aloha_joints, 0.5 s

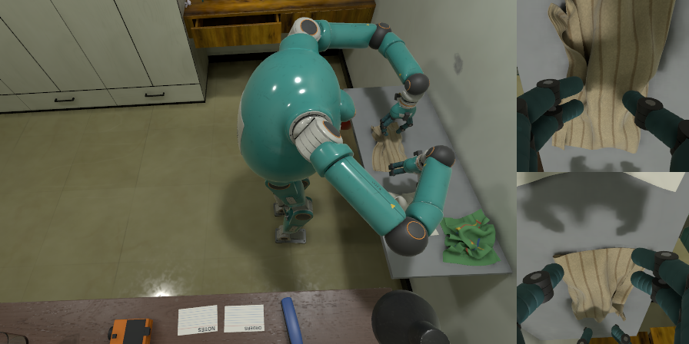R joints 59 73 -56 120 -86 66 56, 376 -177 908, -1 39 -92, -100 0 1, 60, tips 0 -44 145, 12 33 147, -12 33 147. L joints 81 33 -67 104 -100 93 84, 387 11 910, -1 -2 -100, 100 -3 -1, 34, tips 0 26 145, 12 -25 146, -12 -25 147. Torso joints 483. Base. Camera -124 -741 1840, -3 53 -85, 100 -2 -5
[1.417, 0.583, -1.177, 1.822, -1.738, 1.617, 1.466, 0.27, 0.000, 0.026, 0.145, 0.012, -0.025, 0.146, -0.012, -0.025, 0.147, 1.036, 1.281, -0.984, 2.101, -1.495, 1.158, 0.979, 0.47, 0.000, -0.044, 0.145, 0.012, 0.033, 0.147, -0.012, 0.033, 0.147, 0.483, 0.000, 0.000, 0.000]

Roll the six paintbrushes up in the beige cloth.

[1.391, 0.631, -1.178, 1.908, -1.752, 1.615, 1.511, 0.27, 0.000, 0.027, 0.145, 0.012, -0.025, 0.146, -0.012, -0.024, 0.147, 1.104, 1.210, -1.033, 2.164, -1.603, 1.245, 1.155, 0.27, 0.000, -0.030, 0.144, 0.012, 0.021, 0.146, -0.012, 0.021, 0.146, 0.483, 0.000, 0.000, 0.000]
